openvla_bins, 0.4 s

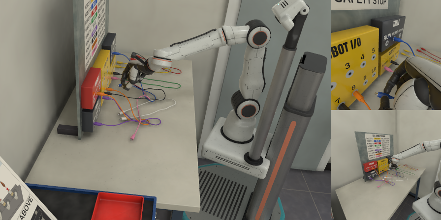R -208 -114 1674, -57 75 34, -25 -55 80, 0, tips 25 51 154, 26 79 156, 9 62 91, -14 59 82, -31 59 74. Base. Camera 918, 11 -83 -55

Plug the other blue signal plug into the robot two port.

130 116 69 123 172 152 0 129 132 126 128 125 126 128 130 127 127 129 128 128 128 127 128 128 128
